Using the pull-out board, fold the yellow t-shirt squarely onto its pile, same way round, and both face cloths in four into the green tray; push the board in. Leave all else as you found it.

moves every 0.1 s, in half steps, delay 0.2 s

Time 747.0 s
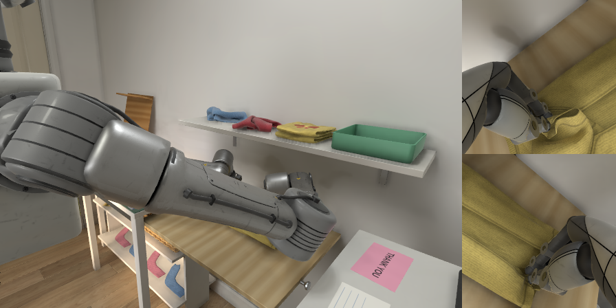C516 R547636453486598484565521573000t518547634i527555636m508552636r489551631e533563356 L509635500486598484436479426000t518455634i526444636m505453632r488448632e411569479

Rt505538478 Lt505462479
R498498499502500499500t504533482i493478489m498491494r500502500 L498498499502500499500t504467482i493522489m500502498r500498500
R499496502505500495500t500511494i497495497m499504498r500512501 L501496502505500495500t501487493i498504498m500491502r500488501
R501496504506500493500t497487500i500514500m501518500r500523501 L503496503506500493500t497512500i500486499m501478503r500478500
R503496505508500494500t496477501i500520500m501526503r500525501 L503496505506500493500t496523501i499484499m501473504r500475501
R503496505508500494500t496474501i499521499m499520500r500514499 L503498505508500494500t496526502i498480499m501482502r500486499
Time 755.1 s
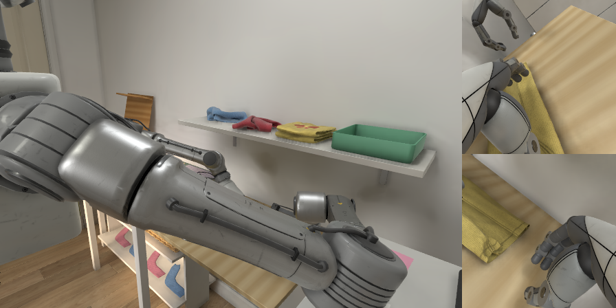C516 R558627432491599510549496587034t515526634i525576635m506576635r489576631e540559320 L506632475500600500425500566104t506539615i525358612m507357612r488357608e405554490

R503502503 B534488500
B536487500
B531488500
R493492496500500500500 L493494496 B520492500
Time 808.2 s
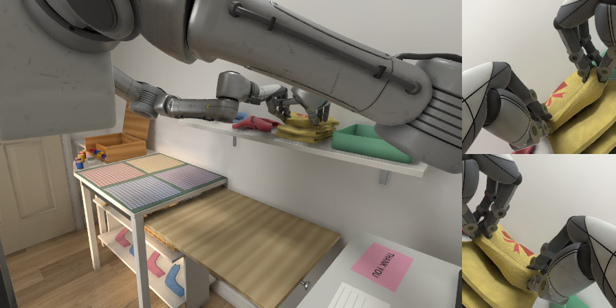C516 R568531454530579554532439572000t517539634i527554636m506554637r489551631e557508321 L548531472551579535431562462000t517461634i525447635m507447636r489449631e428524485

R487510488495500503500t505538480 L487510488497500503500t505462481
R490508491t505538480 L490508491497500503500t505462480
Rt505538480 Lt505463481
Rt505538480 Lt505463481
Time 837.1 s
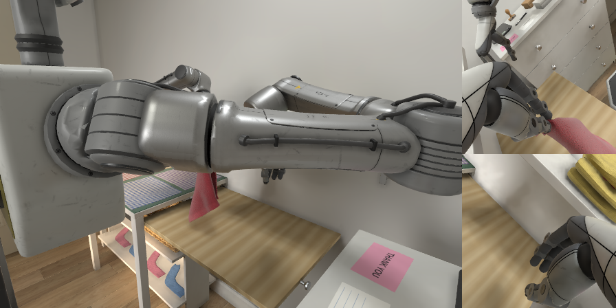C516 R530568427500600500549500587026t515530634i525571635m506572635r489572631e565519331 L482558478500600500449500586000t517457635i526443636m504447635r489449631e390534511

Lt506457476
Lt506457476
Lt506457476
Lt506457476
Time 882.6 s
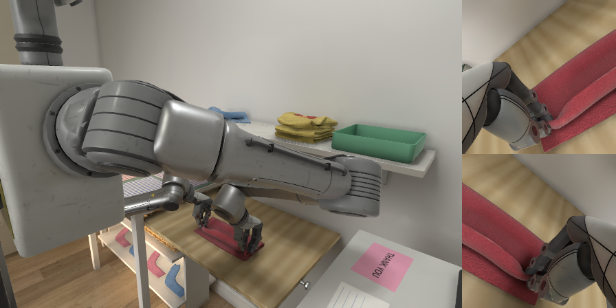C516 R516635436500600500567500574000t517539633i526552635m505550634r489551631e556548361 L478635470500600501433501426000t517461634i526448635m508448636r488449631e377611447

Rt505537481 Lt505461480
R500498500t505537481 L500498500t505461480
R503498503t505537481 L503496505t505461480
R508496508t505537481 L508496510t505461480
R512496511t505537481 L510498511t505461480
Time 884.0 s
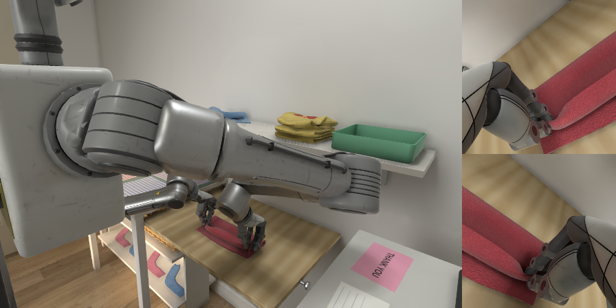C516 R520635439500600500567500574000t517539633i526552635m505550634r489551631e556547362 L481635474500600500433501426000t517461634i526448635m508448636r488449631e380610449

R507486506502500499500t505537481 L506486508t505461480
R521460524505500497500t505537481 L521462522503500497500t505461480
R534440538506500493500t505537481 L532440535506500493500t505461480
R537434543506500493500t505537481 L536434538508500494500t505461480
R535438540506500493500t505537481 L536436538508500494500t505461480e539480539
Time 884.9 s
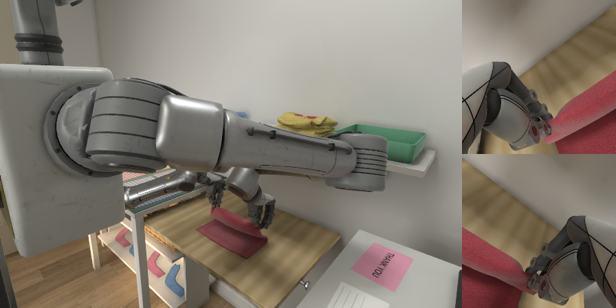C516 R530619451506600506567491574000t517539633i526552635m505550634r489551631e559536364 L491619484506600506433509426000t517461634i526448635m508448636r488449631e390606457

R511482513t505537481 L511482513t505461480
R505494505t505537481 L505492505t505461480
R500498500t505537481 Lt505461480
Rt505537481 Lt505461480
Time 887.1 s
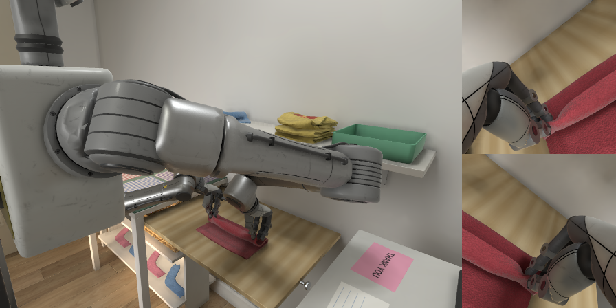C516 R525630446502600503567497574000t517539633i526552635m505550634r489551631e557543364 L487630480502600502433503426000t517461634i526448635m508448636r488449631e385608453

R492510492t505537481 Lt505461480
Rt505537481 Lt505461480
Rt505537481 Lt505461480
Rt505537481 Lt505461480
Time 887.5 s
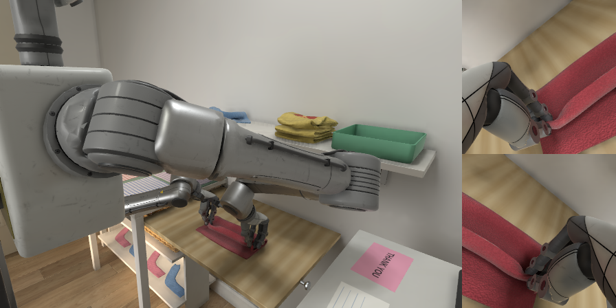C516 R522635443500600501567499574000t517539633i526552635m505550634r489551631e556546363 L484635476500600500433500426000t517461634i526448635m508448636r488449631e382610450

Rt505537481 Lt505461480
Rt504537482 Lt505462481
R499498498t504532486i494482491m501493496r500503501 Lt504467485i494518491m498508494r500497501
R497496497t500513495i498499498m501507499r500513501 L497496497t501486495i498500499m499495499r500487501
R495496497t498492501i500517501m501519501r500518501 L495496497t498507500i501483501m500482500r500478501
R495496497t497485501i500521501m500524502r500520501 L495496497t498514501i501479500m498478500
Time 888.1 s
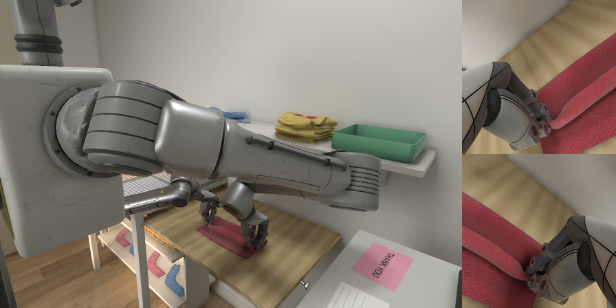C516 R522635442500600501567500574000t517540633i526553635m507551635r489553632e556546363 L484635476500600500433500426000t517461633i526447635m509448636r488447631e382609450

R495496495t497482501i499521499m500520500r500512499 L495496495t497518501i499479499m498481499r500491499
R493496494t498491500i499509499m500508499r500507499 L493496494t498509501i499490500m499492500r500495499
R494496492t500498500 L494498492i499498500
R492498492 L492498492
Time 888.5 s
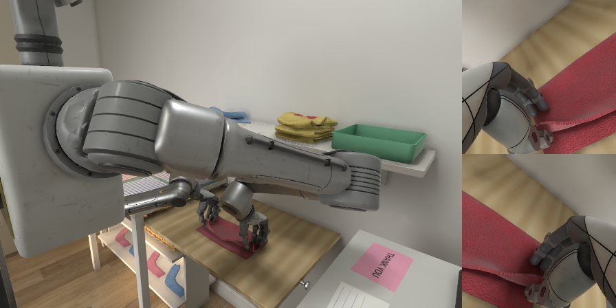C516 R522634442500600501567500574035t515526634i525576635m507576635r488574632e556546363 L483634475500600500433500426034t515474634i525424635m506424635r488427631e382610450

R492500492i500499500 L492498492t500499500m500501500r500499500
R491500494 L491500494
R494498492 L493500494
R492498492 L494498492
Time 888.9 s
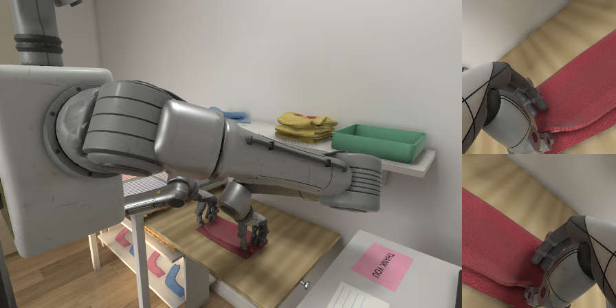C516 R520634440500600501567499574035t514526634i525576635m507576635r488576631e557546362 L482634474500600500433500426034t514475634i525424635m507424635r488424631e381610449

R492498492 L492496492
R490498491 L490496491
R490494489 L488496489
R487492488 L487496486
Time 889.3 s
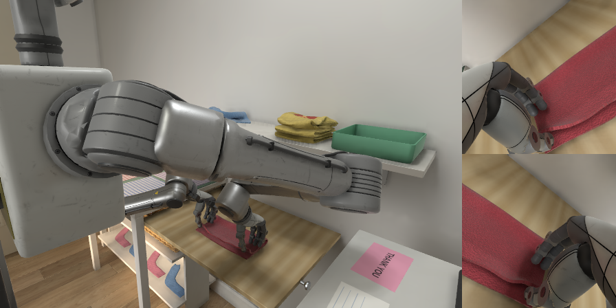C516 R519634439500600501567500574034t514526634i525576635m507576635r488576631e557546362 L480634473500600500433500426034t514474634i525424635m507424635r488424631e379610448

R487490486 L487490486500502500500
R489486485 L487486488500506500500
R493478486 L485478494500512500500
R497470487 L486470498500520500500e481486532
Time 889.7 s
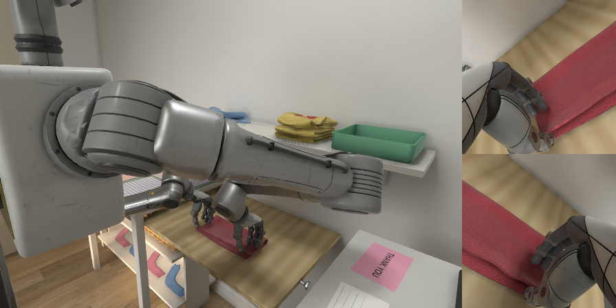C516 R517633436500600501567499574034t514526634i525576635m507576635r488576631e557546361 L478632470500600500432500427034t514474634i525424635m507424635r488424631e377611447

R503464488 L486464505500526500500e482478547
R507460489e510478484 L488460507500530500500
R504468491 L490468506500524500500
L495482503500512500500
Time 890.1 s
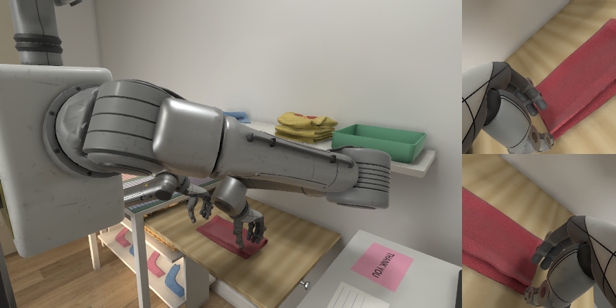C516 R517626434500600501567499574034t514526634i525576635m507576635r488576631e558543359 L475627470500600500422500438034t514474634i525424635m507424635r488424631e374608452

R501496498
hold
hold
hold
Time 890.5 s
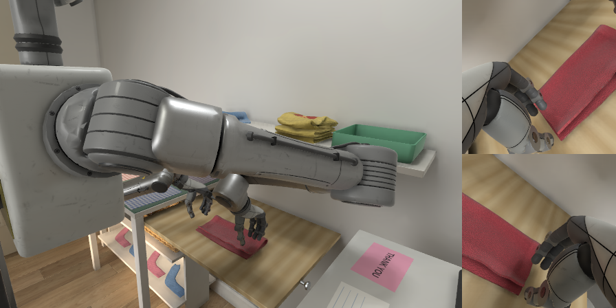C516 R518624433500600501567500574034t514526634i525576635m507576635r488576631e559541358 L475623471500600500417500444034t514474634i525424635m507424635r488424631e372606457

R504498493500504500500 L501502502502514501500i500501500
R512496487500508500500 L507504506502526499500t500499500r500501500
R515496483500512500500 L508504508502532499500m500501500
R514496485500512500500i500499500r500499500 L508502508502534499500i500501500
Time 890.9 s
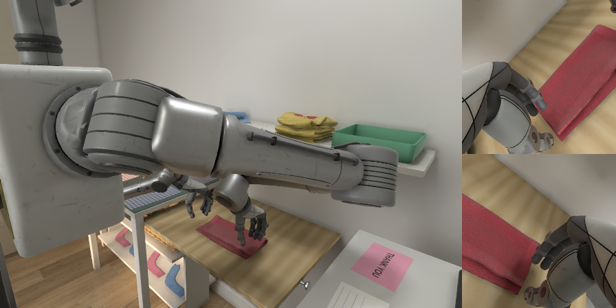C516 R518624432500600501569500573034t514526634i525576635m507576635r488576631e559540357 L475624471500600501414501450033t514474634i525425635m507424635r488424631e371605458

R516496486500512500500t500503500 L508502508502534499500m500501500
R517494484499510498500t501511498i500495499m500498500 L508504508502532499500t500499500r500501500
R517494484501510498500t500501500i500501500m500501500 L508504508502532499500m500501500
R514496485500510500500t499496501i500501501m500499501 L508504508502534499500
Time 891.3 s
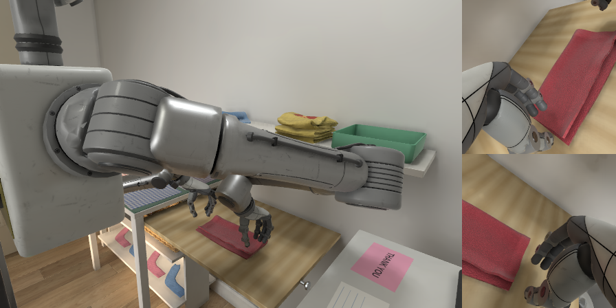C516 R522623429500600501574500567032t515527634i525575635m507576635r488576631e560540354 L477625473501600503404502471032t515473634i525426635m507425635r488425631e368600466

R516496486500512500500t499494501i500502501 L508504508502534499500i500501500
R516496486500512500500m500499500 L508502508502532499500t500499500
R515496483500510500500 L508504508501532498500m500501500
R515496483500510500500 L508504508501532498500m500501500r500501500
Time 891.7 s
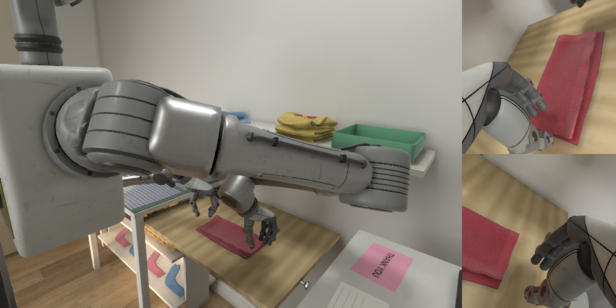C516 R525622427500600501579499561033t515526634i525575636m507575636r488576631e561540352 L479626475503600505400503495030t515473634i525426635m507426635r488426631e367594474

R515496483500510500500 L508504508502532499500i500501500
R515496483500512500500 L507504506502534499500
R514496485500512500500 L507506506501534496500
R514496485500510500500t500501500 L505508505501534496500
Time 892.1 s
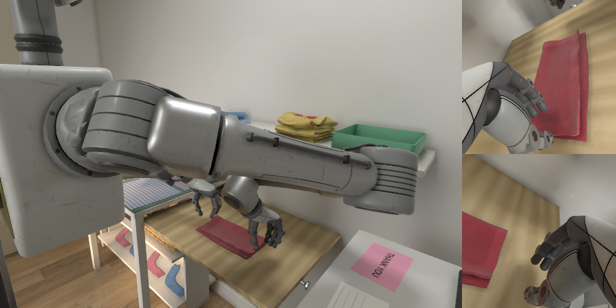C516 R529622423500600501584500555033t515526634i525575636m507575635r488576631e562539349 L481627477504600506402503519029t515472634i525427635m507427635r488427631e368587482

R516494486498510499500 L503510505501534498500
R517494484500510500500 L505510505501534498500
R516496486500512500500 L505512503499534498500
R515496483500512500500 L503512503499532496500
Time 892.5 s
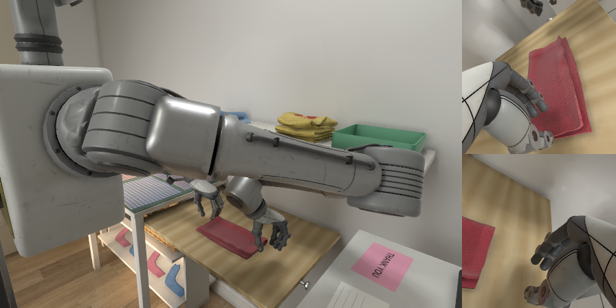C516 R532621420500600500588500548032t515527634i525575636m507575635r488576631e562538346 L483630479508600505410505542028t515472634i525428635m507427635r488427631e369580489

R514496485500510500500 L501512502501530496500
R515496483501510498500 L503512503501526498500
R515496483501510498500 L502512501500518500500
R514496485500510500500 L500514500500512500500
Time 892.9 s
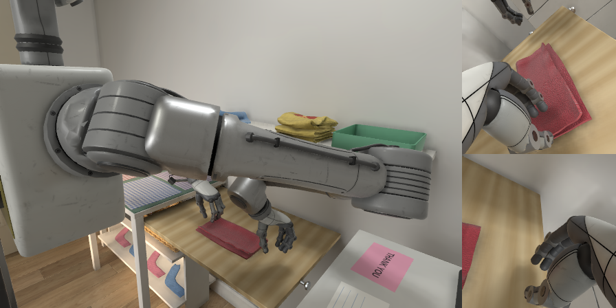C516 R535620418500600501591500541032t515527634i525575636m507575635r488576631e562538343 L484632479511599503422507562028t515472634i525428635m507427635r488427631e373574494

R509496490 L500514500
L500514500
L499514498
L498514499
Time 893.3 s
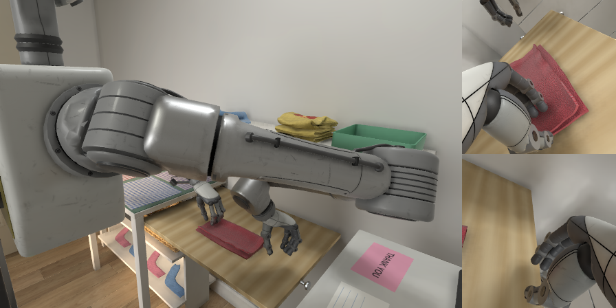C516 R538620415500600501593500536032t515527634i525575636m507575635r488576631e563537341 L485636480511599502427507568028t515472634i525428635m507427635r488427631e376573495

L498508499
R498500499500502500500
L498502499500500500500
hold
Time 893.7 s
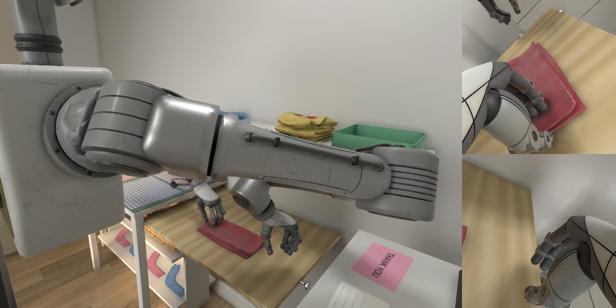C516 R538620415500600501593500536032t515527634i525575636m507575635r488576631e563537341 L484638480511599502426507567028t515472634i525428635m507427635r488427631e376574494

Li500499500
hold
L498506499
L498510499t500498500i500501500m500502500r500501500
Lt501494500i500503500m500505500r500504500
R500498500 Lr500504500
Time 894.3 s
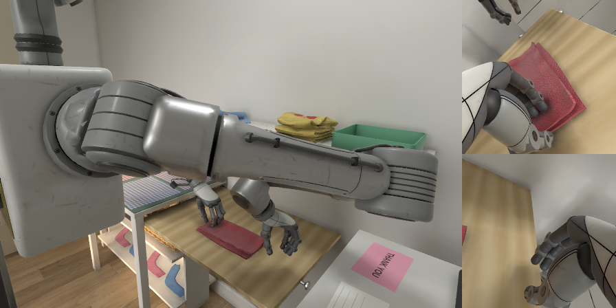C516 R538620415500600501594500535032t515527634i525575636m507575635r488576631e563537341 L485638480512599502427508567028t515472634i525428635m507427635r488427631e376574494

Lt501495500i500503501m500505500r500504500
L496510501t501495500i500503501m500505500r500504500
L496510501t501495500i500504500m500506500r500504500
Lt501494500i500501500m500506500r500505500
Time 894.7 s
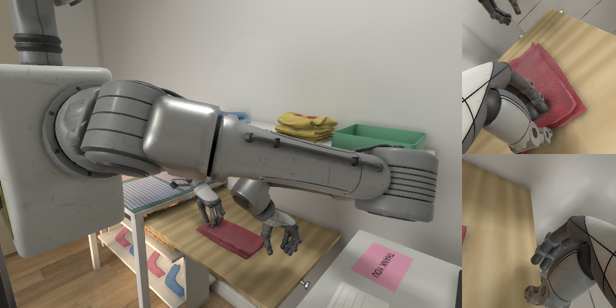C516 R538620415500600501594500535032t515527634i525575636m507575635r488576631e563537341 L485638479512599501427508567020t516467635i525430635m507431636r489431631e376575494

Lt501494500m500502499r500505500
Lt501493499r500505500
Lt501492499r500505500
Lt501492499r500505500
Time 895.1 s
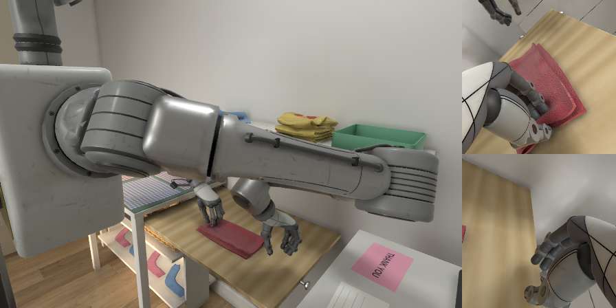C516 R538620415500600501594500535032t515527634i525575636m507575635r488576631e563537341 L485638479512599501427508567015t516464635i525431636m507433636r489437631e376575494

Lt501490497i500505499m500504499r500498500
Lt503475490i499514496m499509497r500497500
Lt505462481i497522492m499513495r500498500
Lt505463479i497523491m499514494
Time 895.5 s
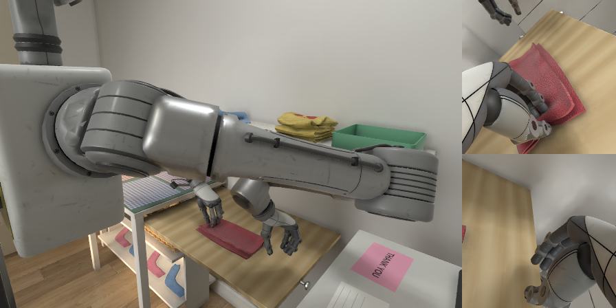C516 R538620415500600501594500535032t515527634i525575636m507575635r488576631e563537341 L485638479512599501427508567013t517460635i525430636m507432636r488441631e376575494

Lt505465480
Lt504465480m500512495
Lt504466480
Lt504466480
Lt504466480
Lt504466480
L496508501t504466480
L499494496504500501500t504466480
L504480491509500498500t504466480
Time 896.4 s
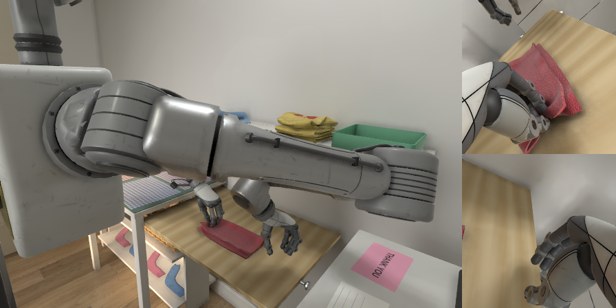C516 R538620415500600501594500535032t515527634i525575636m507575635r488576631e563537341 L485638479512599501427508567003t518453633i525433635m507434635r488439631e376575494

L507468487509500496500t504466480
L510460486509500496500t504465480m499513495
L512458485509498498500t504465480
L515460483509498498500t504465480
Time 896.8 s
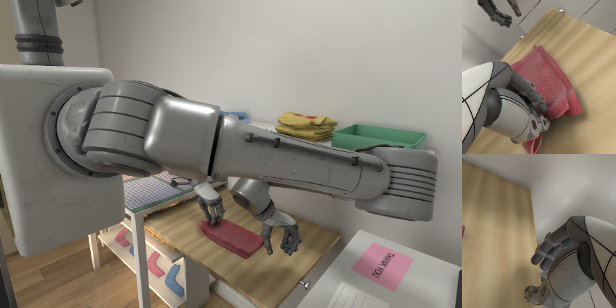C516 R538620415500600501594500535032t515527634i525575636m507575635r488576631e563537341 L486635478513599505427506568003t518453633i525434635m507434635r488439632e376574494

L518462480507500498500t504465480
L523464477505500497500t504465480
L526464472505500497500t504465480
L528464470505500497500t504465480
